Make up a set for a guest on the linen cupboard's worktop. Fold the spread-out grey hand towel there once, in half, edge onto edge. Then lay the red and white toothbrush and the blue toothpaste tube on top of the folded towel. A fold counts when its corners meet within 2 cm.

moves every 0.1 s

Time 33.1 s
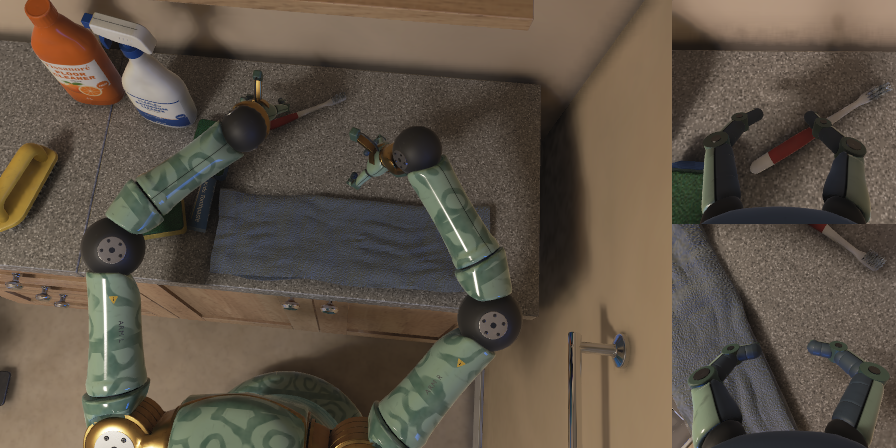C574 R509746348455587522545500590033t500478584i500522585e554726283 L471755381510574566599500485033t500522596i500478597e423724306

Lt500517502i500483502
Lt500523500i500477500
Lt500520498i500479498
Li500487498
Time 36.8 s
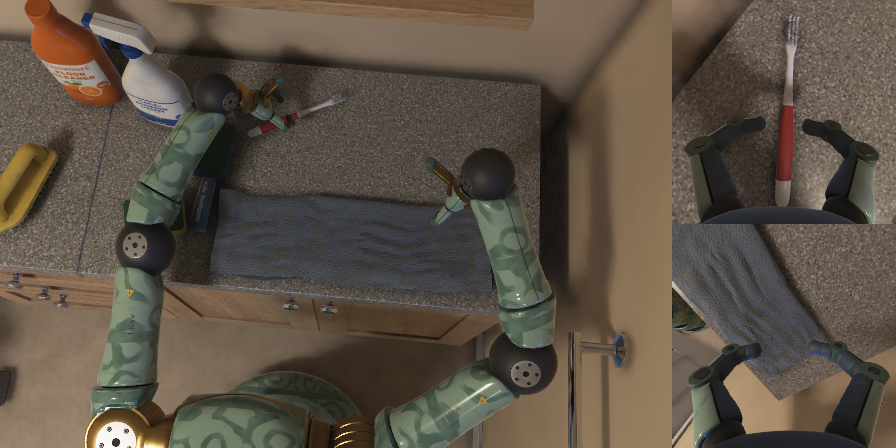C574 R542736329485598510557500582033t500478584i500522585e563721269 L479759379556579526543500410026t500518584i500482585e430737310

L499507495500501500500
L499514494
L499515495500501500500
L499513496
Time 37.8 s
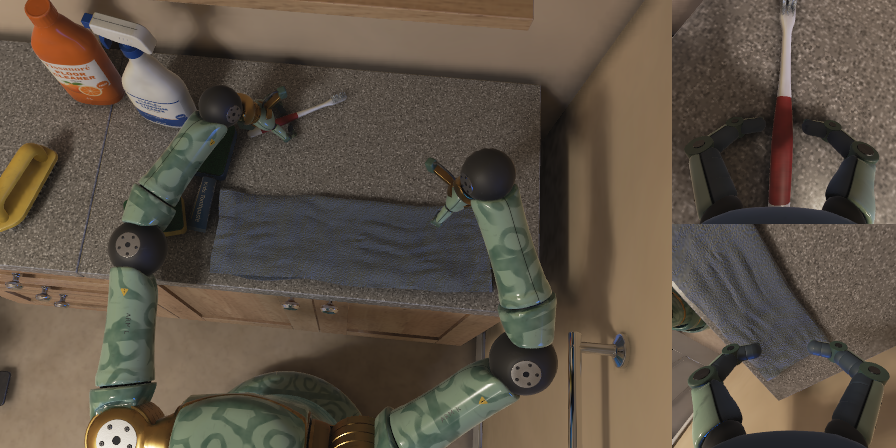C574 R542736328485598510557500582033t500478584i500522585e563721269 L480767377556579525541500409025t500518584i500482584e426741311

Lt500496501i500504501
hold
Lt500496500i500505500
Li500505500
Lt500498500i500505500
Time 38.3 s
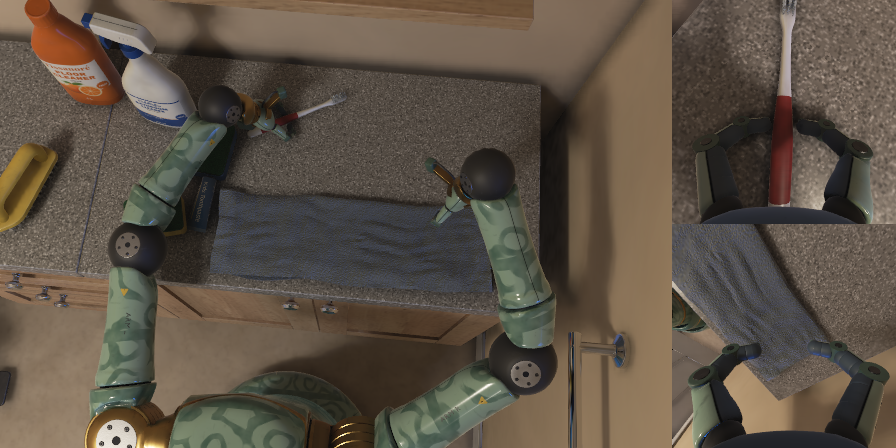C574 R542736329485598510557500582033t500478584i500522585e563721269 L479767377556579525541500409017t500514584i500487584e426741311

Lt500498501i500504501
L499501498t500497501i500504501
Lt500497501i500504501
Lt500501500i500502499
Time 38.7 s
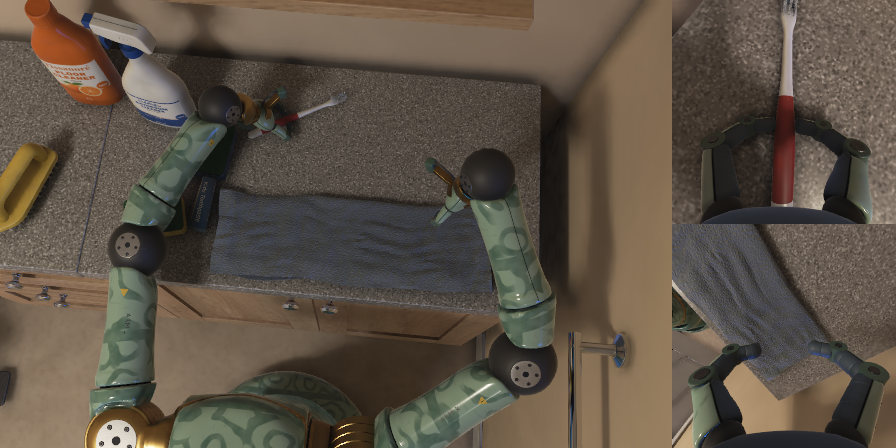C574 R542736328485598510557500582033t500478584i500522585e563721269 L479767377556579525541500409011t500512584i500490585e426741311

Lt500499498i500505497
Lt500498498i500506496
Lt500496499i500506498
hold
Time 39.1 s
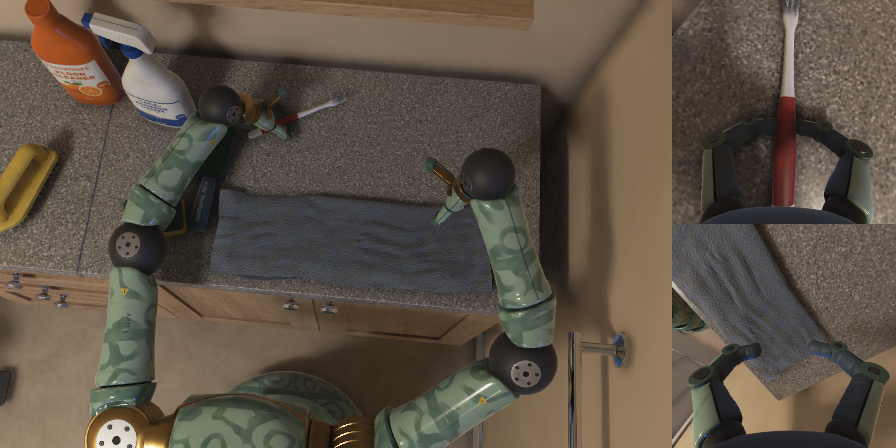C574 R542736329485598510557500582033t500478584i500522585e563721269 L480767378556579525541500409010t500512583i500491583e426741311

hold
L499497497500501500500
L500492496500502500500
L500485494500504500500t500498499i500505498
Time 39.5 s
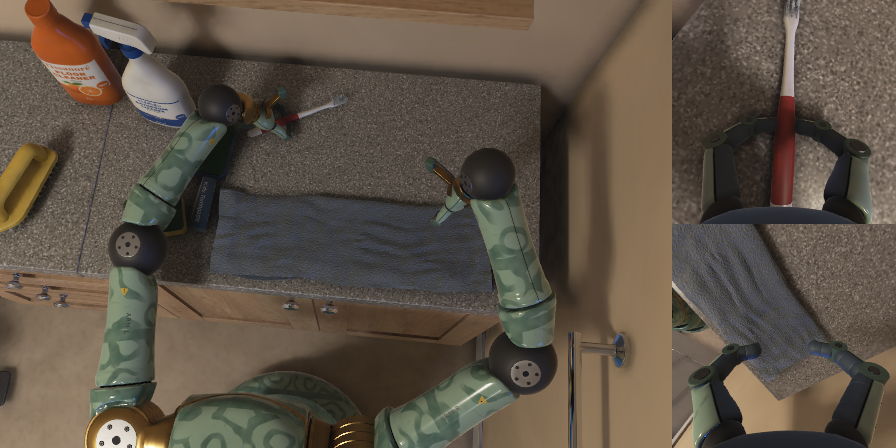C574 R542736329485598510557500582033t500478584i500522585e563721269 L479767377556579525540500409010t500512584i500491585e426741311

L501480490500505500500t500499499i500503498
L504476479500508499500
L507475467500510499500e481487498
L510481456500512500500e477489497
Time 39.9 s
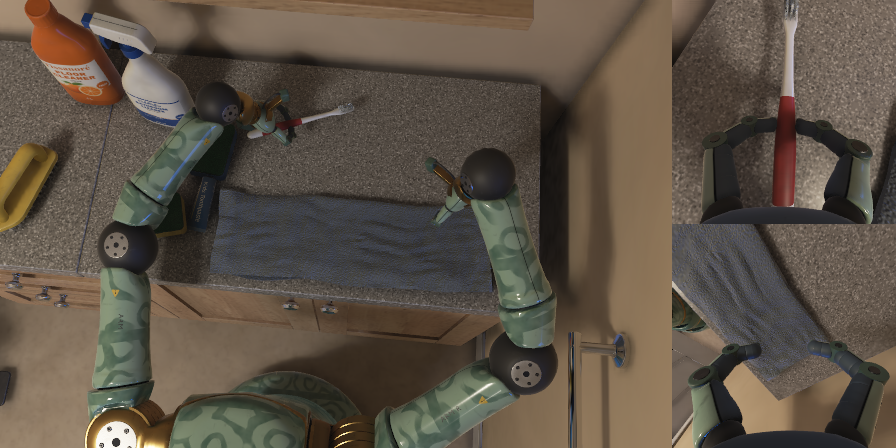C574 R542736329485598510557500582033t500478584i500522585e563721269 L482757369559579518530500404011t500512584i500491584e422736310

L513491450500513500500e478493497
L514497448500513500500e480499497
L514499447500513500500e484500497
L514500447500513500500
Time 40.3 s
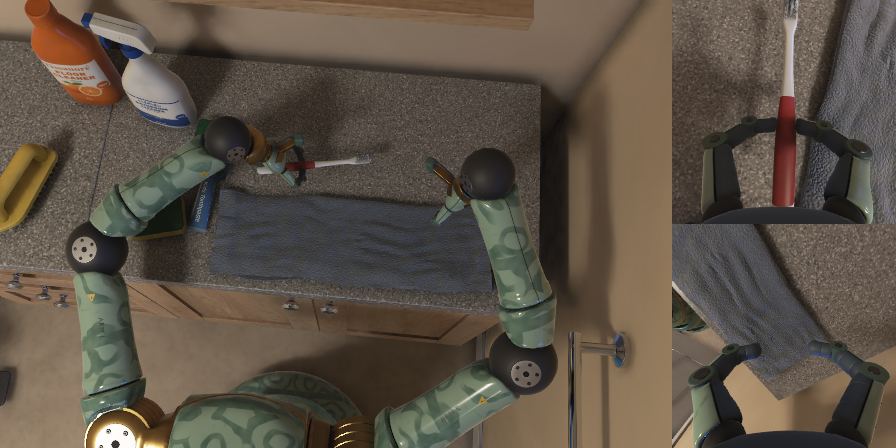C574 R542736329485598510557500582033t500478584i500522585e563721269 L489755348561579507511500401011t500512584i500491584e413734308

L514501448500513500500
L514505450500512500500
L513511454500511500500
L508517467
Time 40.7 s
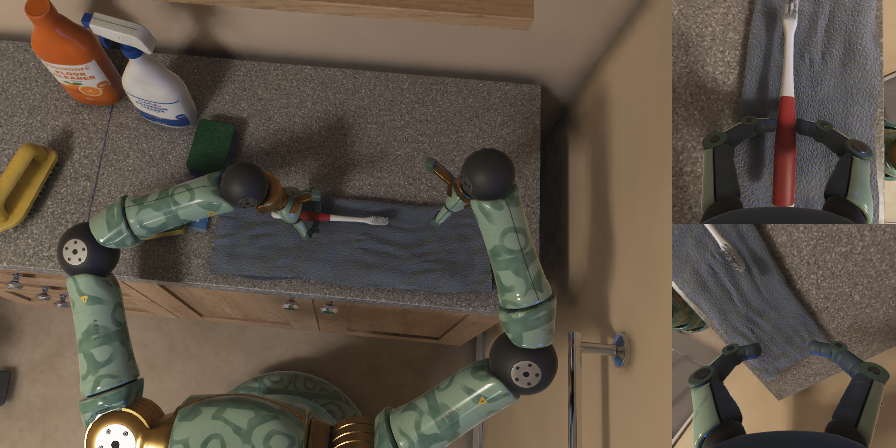C574 R542736329485598510557500582033t500478584i500522585e563721269 L495757327561579496493500400011t500512584i500491584e411734307

L504520480499502499500
L501517491
L500512496
L499506498
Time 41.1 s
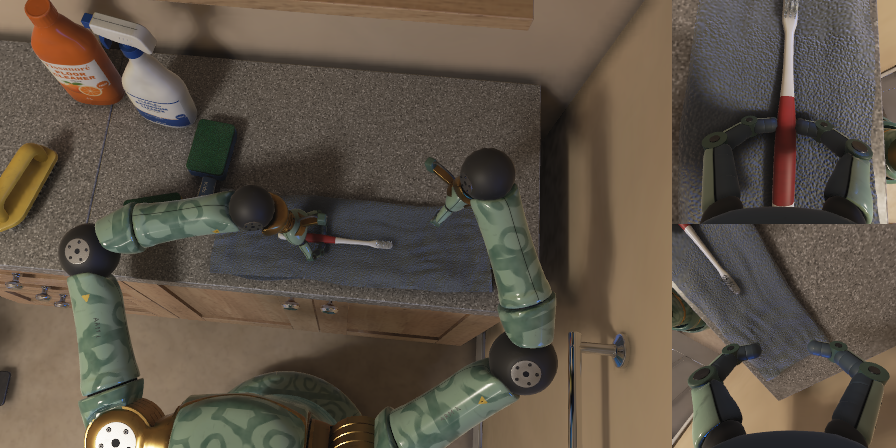C574 R542736329485598510557500582033t500478584i500522585e563721269 L497764322561579494492499400011t500512584i500491584e410737308

hold
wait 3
L500499500
L500499501
hold
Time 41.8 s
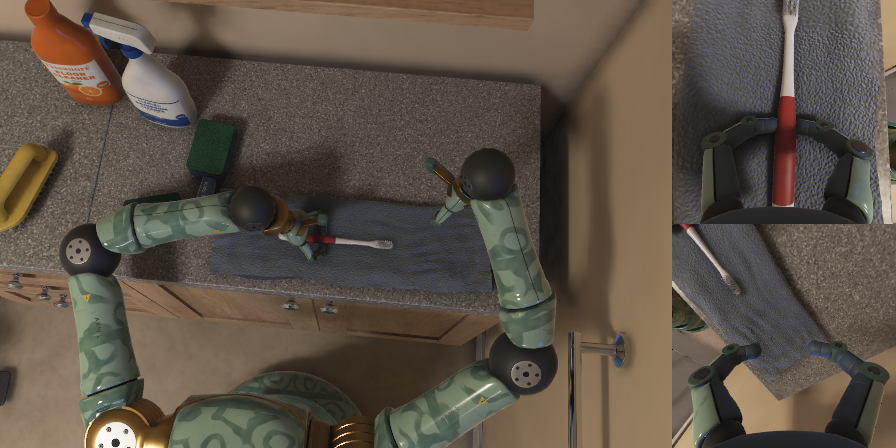C574 R542736329485598510557500582033t500478584i500522585e563721269 L497765322561579494492499400011t500512584i500491584e410738308

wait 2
Li500503499
Lt500502500i500498500
Lt500506501i500492501
Lt500507502i500489501
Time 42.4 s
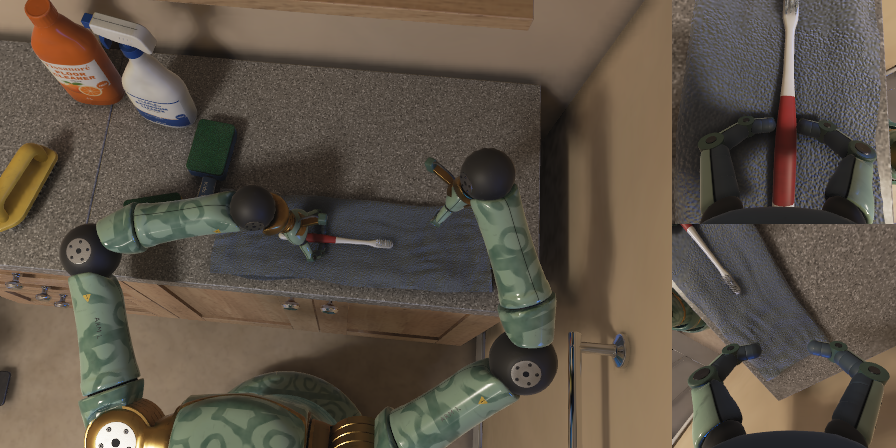C574 R542736329485598510557500582033t500478584i500522585e563721269 L497765323561579494492499400018t500516584i500487584e410738308

Lt500506501
Li500493500
Lt500503500i500495500
Lt500502500i500496500
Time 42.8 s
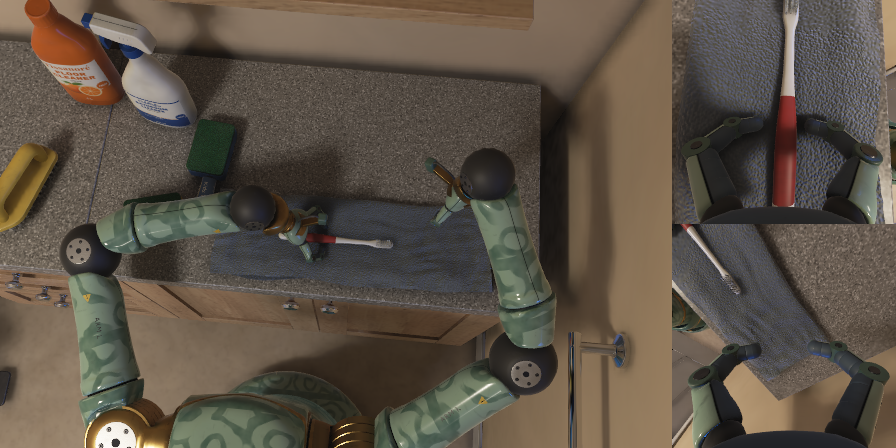C574 R542736329485598510557500582033t500478584i500522585e563721269 L497765323561579494492499400031t500521585i500479585e410738308

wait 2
Lt500500499
hold
Lt500499500
Lt500496500i500505499
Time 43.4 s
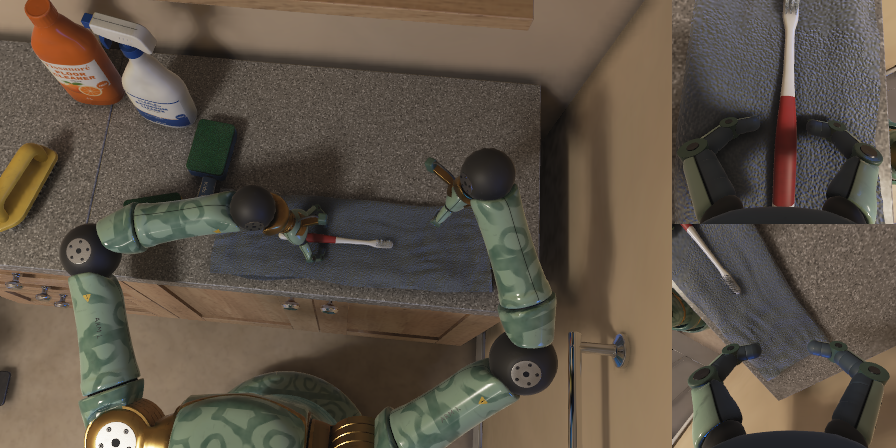C574 R542736329485598510557500582033t500478584i500522585e563721269 L497765323561579494492499400033t500521584i500478585e410738308

L499498499t500495499i500507498
L499494499e502496500
L499490499t500497499i500504499e502493500
L499488499501500500500t500503501i500497501
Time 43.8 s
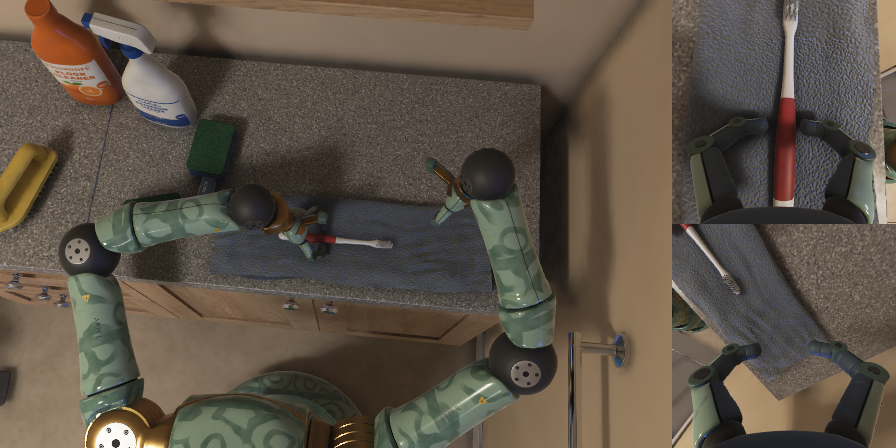C574 R542736329485598510557500582033t500478584i500522585e563721269 L497763323561579494492499400021t500516583i500484583e410736308

L499485499i500496502
L497479500
L494474501
L490473502
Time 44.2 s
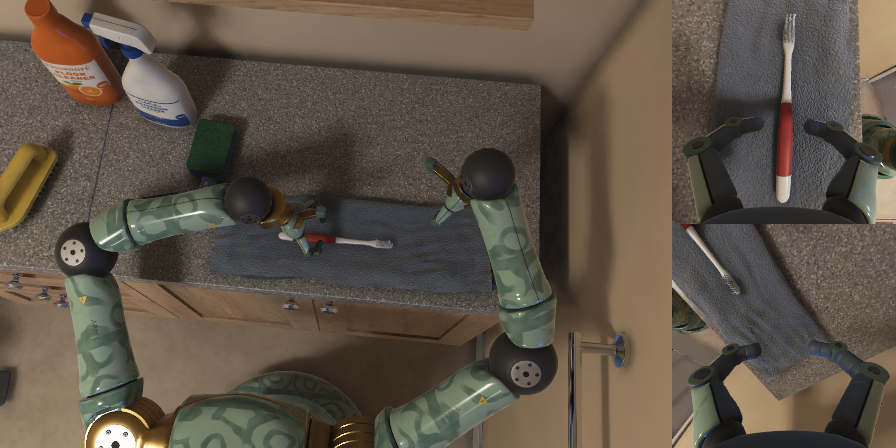C574 R542736329485598510557500582033t500478584i500522585e563721269 L496756323561579495492500400028t500520584i500481585e410732307

L490479502
L494489501
hold
hold
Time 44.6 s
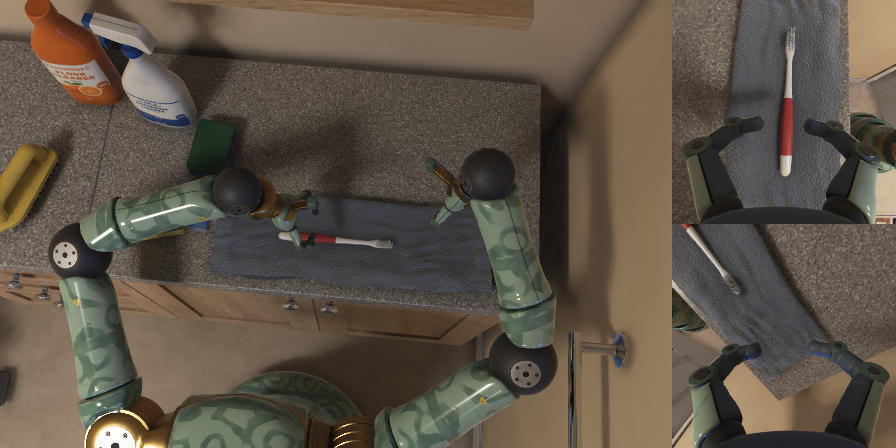C574 R542736329485598510557500582033t500478584i500522585e563721269 L494749324561579495492500400029t500520584i500480585e409730306

hold
Lt500501501i500499501
Lt500505506i500493506
Lt500515512i500483512
Lt500523511i500476510
Lt500520506i500480506
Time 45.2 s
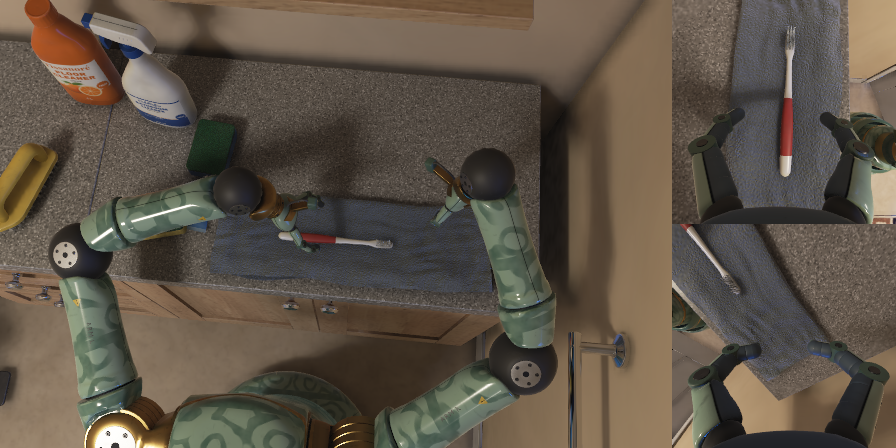C574 R542736329485598510557500582033t500478584i500522585e563721269 L494749324561579495492500400069t500539597i500460597e409730306

Lt500515500
Lt500507499i500495500
Li500498499
Lt500501500
L496499501499497501500t500493501i500510500
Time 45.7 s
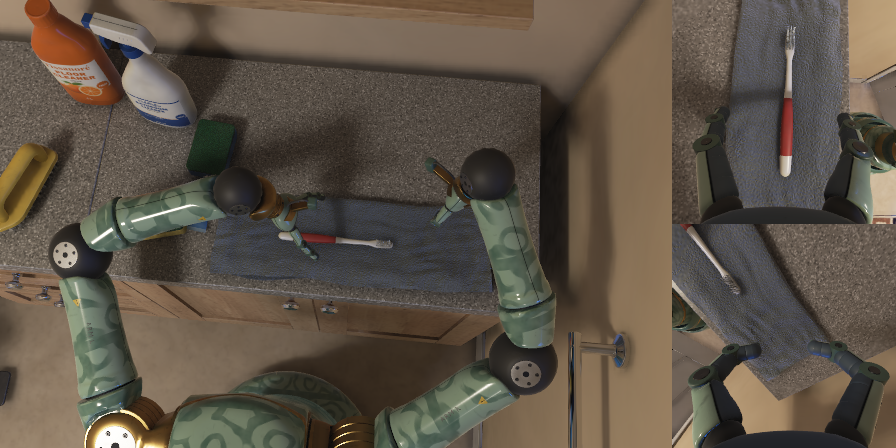C574 R542736329485598510557500582033t500478584i500522585e563721269 L493749324561579495492500400083t500549596i500452597e409730306

L489500504497491504500t500487500i500512500
L481500507495485506500i500511500
L476500509494481508500t500491499i500510499
L474500511494478509500t500494500i500511500
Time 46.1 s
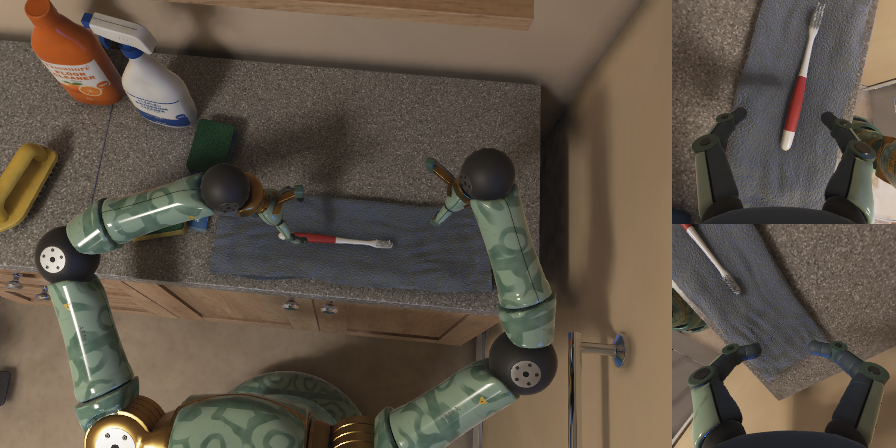C574 R542736329485598510557500582033t500478584i500522585e563721269 L485750327554584502515492401057t500535596i500467597e406728304

L473501512493477510500t500495500i500512500e491487492
L473501512493477510500t500495500i500505500e493489493
L473500512493477510500t500494500i500505500e494492494
L473500512493477510500t500493500i500504500e496493495
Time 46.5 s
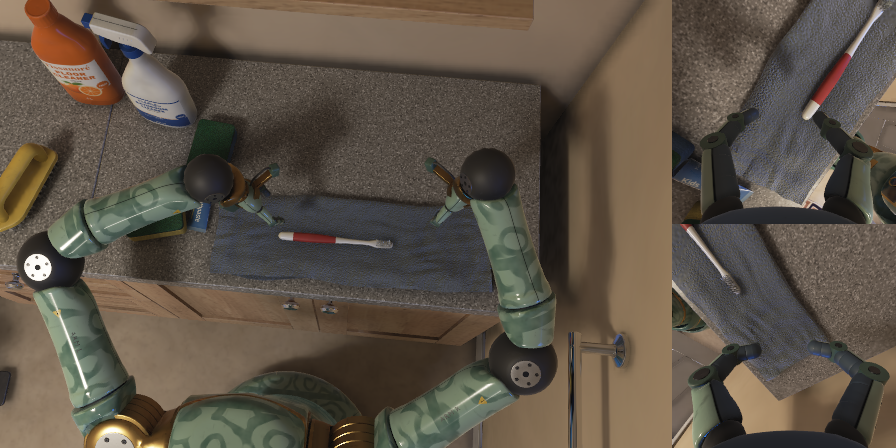C574 R542736329485598510557500582033t500478584i500522585e563721269 L475750332541591508545487412044t500529597i500475597e402723301

L473500512493477509500t500501500i500502500
L473501512494477509500t500497499i500511498
L474501512494477510500t500499500i500502500
L474502512493477510500t500493499i500507498
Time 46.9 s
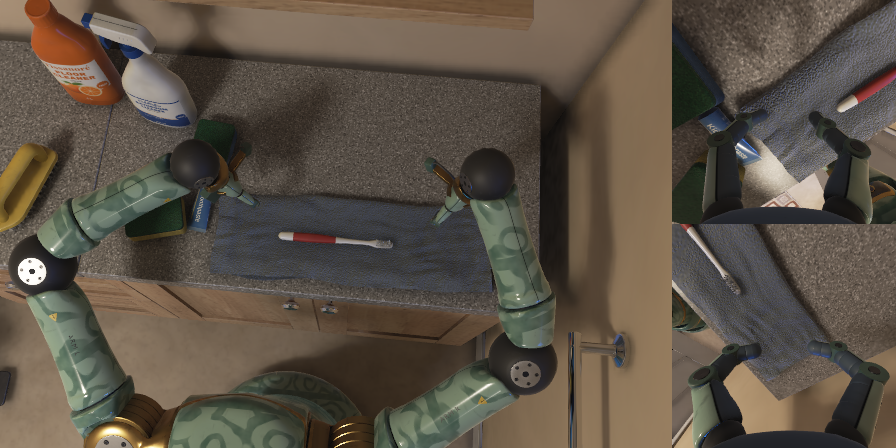C574 R542736329486598510557500582033t500478584i500522585e563721269 L462751338522597509577488437033t500525596i500482596e401720299

L474502512493477509500t500497500i500496500
L474503511493477509500
L474505511493478510500
L477506511494480509500i500498501
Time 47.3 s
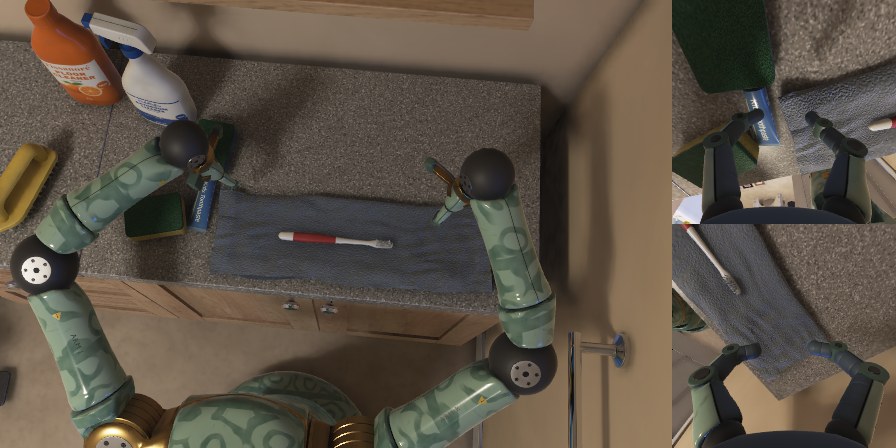C574 R542736329486598510557500582033t500478584i500522585e563721269 L451753343507600504594495467033t500522596i500479596e402720299

L481507509495483507500
L486505505496487505500
hold
L498500499
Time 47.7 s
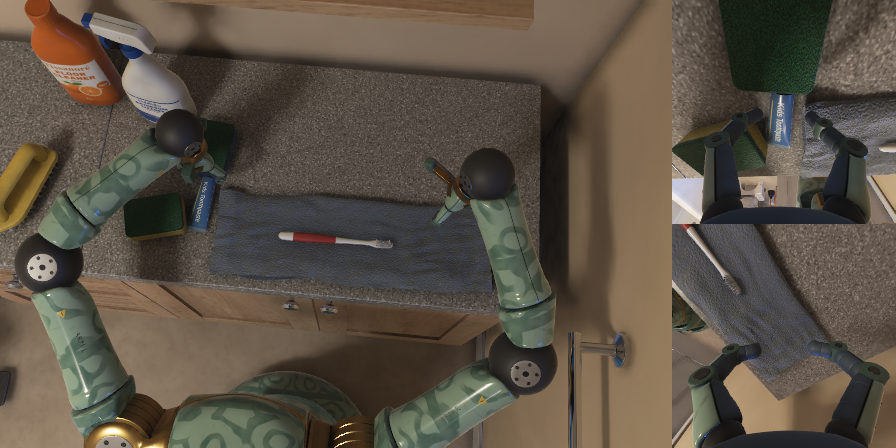C574 R542736329486598510557500582033t500478584i500522585e563721269 L446755346501600499598499481034t500523596i500478597e403720300

hold
hold
L499507499
L499514499e499505502
L499515499e500504502
